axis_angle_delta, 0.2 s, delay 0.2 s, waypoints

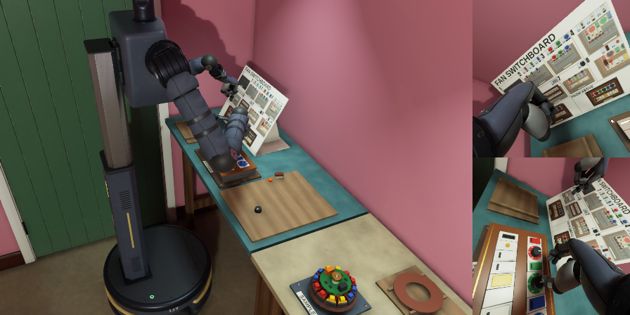R 395 -34 893, 0 0 -100, 49 87 0, 32, tips 14 25 124, 23 72 125, 6 72 125, -10 40 66, -21 39 60. L 466 198 987, 0 0 -100, -99 -11 0, 0, tips 21 -44 80, 18 -46 124, 6 -44 75, -10 -40 66, -22 -39 60. Base. Camera -243 -1384 1853, 35 74 -57, 91 -41 3

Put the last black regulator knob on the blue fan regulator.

right position: -1.5 -7.6 1.4; rotation: 0.00 -0.01 -1.00 17.9; gripper: 3.5; thumb: 0.0 -0.3 0.0; index: 0.0 0.0 0.0; middle: 0.0 -0.1 0.0; ring: 0.0 0.0 -0.1; little: 0.0 0.0 0.0
left position: -0.1 0.0 0.1; rotation: 0.20 -0.20 -0.96 0.5; thumb: 0.1 -0.1 0.0; index: -0.1 -0.3 0.1; middle: 0.0 0.0 0.0; ring: 0.0 0.0 0.0; little: 0.0 0.0 0.0
base: 0.0 0.0 0.0
